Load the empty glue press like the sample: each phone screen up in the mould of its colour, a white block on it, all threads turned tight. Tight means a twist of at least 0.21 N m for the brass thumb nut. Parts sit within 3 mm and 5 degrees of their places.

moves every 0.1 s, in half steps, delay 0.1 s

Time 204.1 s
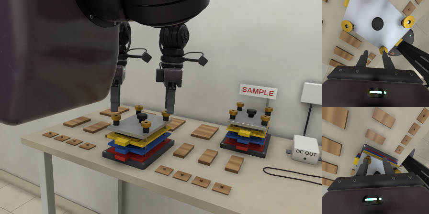C516 R509556433500600500518500402043e545451377 L469556431500600500517500402043e405448443

R493500455500396500500 L503498540500396500500
R488500456500396500500e505486486 L510498540502396501500e503522510
R483498460500396500500 L517500538502398501500e514520508
R477498463500396500500 L523500532500398500500e520522507
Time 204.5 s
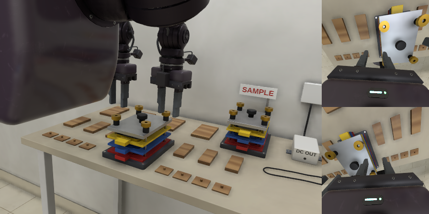C516 R508556423500600500583500445043e546446373 L470555441500600500584500445043e403454446

R470498467500396500500 L528498529500396500500
R466498472500398500500 L531498526500396500500
R465500477500398500500 L533500520502398501500
R466500479500396500500 L534500515502398501500e530520503
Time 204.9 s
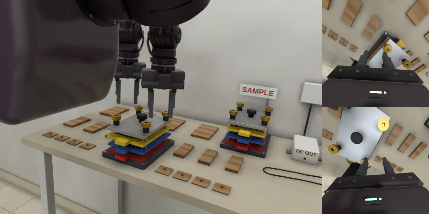C516 R502556416500600500598500522043e543440372 L476555448500600499598500522043e407459448

R469500484500396500500 L530498510501396498500e530506497
R472500487500398500500 L524500508501396498500e527506498
R480506490500398500500e483498512 L516506505500396500500e524508498
R488514493499396502500e490508513 L510514503500396500500e518512499
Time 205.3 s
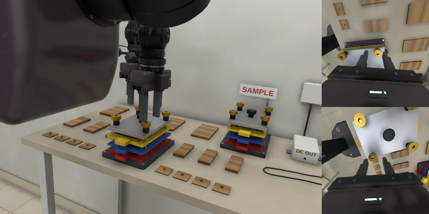C516 R495556413500600501552499585043e535436373 L483556451500600500552500585043e413462448

R494520498499396502500e498518516 L507520500500396500500e510524503
R498520499500396500500e502520517 L501520498500396500500e506522505
R498516499500396500500e505518514 L498516499500396500500e505514504
R500510497500404500500e496506509 L500510497500404500500e503516502
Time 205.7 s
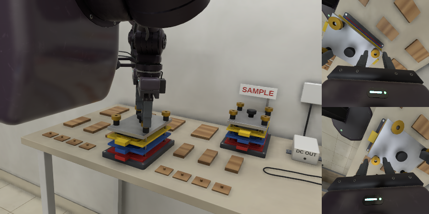C516 R493560413500600500474500597043e535438376 L484560452500600500474500597043e415465448

R500504497501442498500e492500504 L498504496500442500500
R500500497501480498500 L500500497501480498500
hold
hold
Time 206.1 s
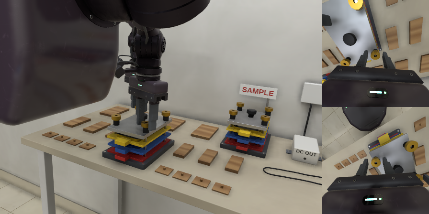C516 R493562412500600500434500575043e534439377 L484561452500600500433500575043e414468449

hold
hold
R498498499500504500460 L497498498500504500460
R498498499500506500460 L497498498500506500460
R500500497500506500460 L498498499500506500460
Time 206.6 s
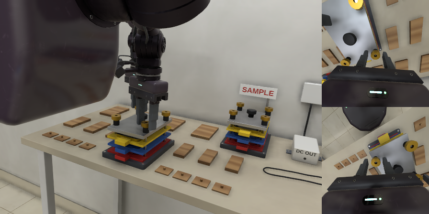C516 R493562413500600500435500576043e534439377 L484561452500600500434500575043e414467449

R500500497500514500500 L500500497500514500464
R500498497500548500500 L500500497502550501500
R498498499500586500465 L498500499502586501500e513480492
R501500496500602500500 L500500497500600500500
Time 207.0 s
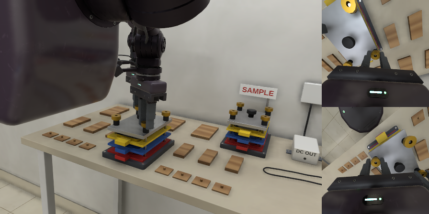C516 R493561413500600500450500587026e535440377 L484561452500600500450500587025e415466448

R501500496500604500500 L500500497500604500500
R501500496500604500500e520522503 L500500497502606501500e516474489
R501500496500604500500 L500500497502604501500
R501500496500606500500 L500498497500604500500
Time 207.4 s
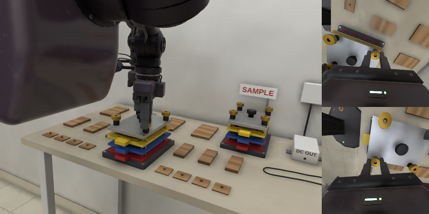C516 R493561413500600500527500596025e540445378 L484561452500600500527500596025e416461446

R501500496500606500500 L500498497500604500500e516472485
R501500496500604500500 L500498497500604500500
R501500496500604500500e514522501 L500498497503606500500e512486491
R501500496500604500500 L500498497501606498500
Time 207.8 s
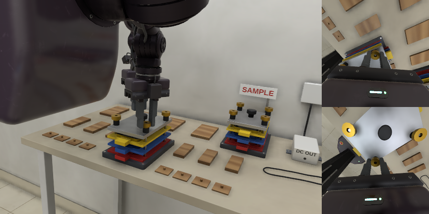C516 R493562413500600500588500547025e545451378 L484562452500600500588500547025e419454443

R501500496500604500500 L500498497500604500500e506502499
R501500496500604500500 L500498497500604500500
R501500496500604500500 L500498497500604500500e504504501
R501500496500606500500 L500498497500604500500e499508504
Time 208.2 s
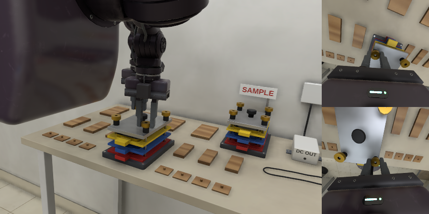C516 R493562413500600500595500468025e548456378 L484562452500600500595500468025e420453442

R501500496500606500500 L500498497500604500500e503502500
R501500496500604500500 L500498497500606500500e503502500
R501500496500606500500 L500498497500606500500e503502500
R501500496500608500500e506518502 L500498497500606500500e503500500
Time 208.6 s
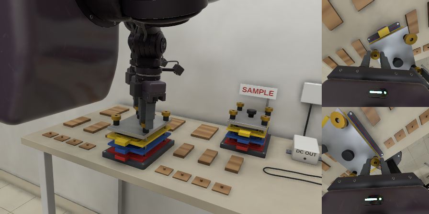C516 R493562413500600500543500410028e551462378 L484562452500600500543500410028e420453443

R501500496500598500500 L498500499500600500500e503500500
R501500496498560499500 L500500497500562500500
hold
R498500496500504500500
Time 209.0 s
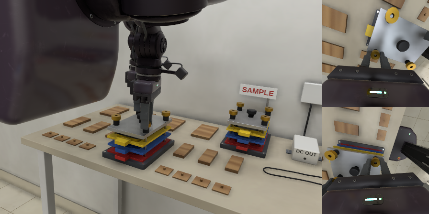C516 R493562413500600500478500402027e552465378 L484562452500600500478500402027e420453442

hold
hold
hold
hold
